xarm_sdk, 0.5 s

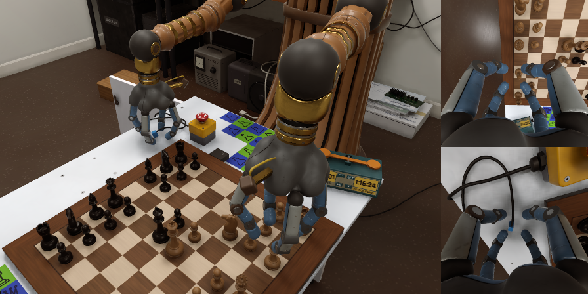R 613 -194 25, 0 -1 -100, 88 47 0, 54, tips 0 -37 179, 36 0 179, 0 36 179, -37 0 179. L 809 363 174, 17 3 -98, 70 -71 10, 46, tips 0 33 179, 33 0 179, 0 -33 179, -33 0 178. Camera 1173 556 653, -61 -52 -60, -65 76 0
right.set_servo_cartesian([612.7, -194.3, 25.1, -179.7, 0.2, 118.0])
right.set_gripper_position(233)
right.move_thumb(0.0, -36.9, 178.9)
right.move_index(36.5, -0.3, 178.6)
right.move_middle(0.0, 36.3, 178.8)
right.move_ring(-36.8, 0.0, 178.6)
left.set_servo_cartesian([808.7, 363.0, 173.7, 174.0, -8.1, 45.5])
left.set_gripper_position(201)
left.move_thumb(0.0, 33.0, 178.6)
left.move_index(32.7, 0.1, 178.6)
left.move_middle(-0.2, -32.8, 179.0)
left.move_ring(-32.6, 0.0, 178.5)

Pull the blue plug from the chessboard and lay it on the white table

right.set_servo_cartesian([612.6, -194.8, 102.3, -179.6, 0.1, 118.0])
right.set_gripper_position(237)
right.move_thumb(0.0, -37.0, 178.9)
right.move_index(36.3, -0.2, 179.1)
right.move_middle(0.2, 36.9, 179.1)
right.move_ring(-37.0, 0.2, 178.8)
left.set_servo_cartesian([808.6, 363.0, 173.7, 174.0, -8.1, 45.5])
left.set_gripper_position(202)
left.move_index(32.9, 0.1, 178.6)
left.move_middle(-0.2, -33.3, 178.3)
left.move_ring(-32.7, 0.0, 178.4)
